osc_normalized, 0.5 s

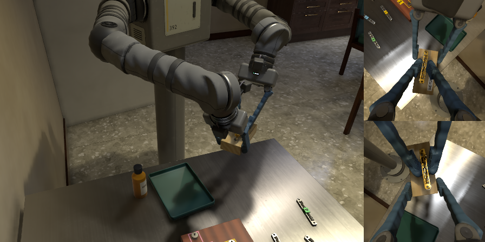R 627 -235 101, -17 48 -86, 94 35 0, 59. L 621 -195 144, 19 -50 -85, -93 -36 0, 10. Camera 1074 -766 623, -66 51 -55, 62 79 0

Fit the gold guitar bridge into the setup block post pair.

[0.000, 0.000, 0.000, 0.000, 0.000, 0.000, 0.21, -0.001, -0.003, -0.032, -0.006, -0.007, 0.001, 1.00]
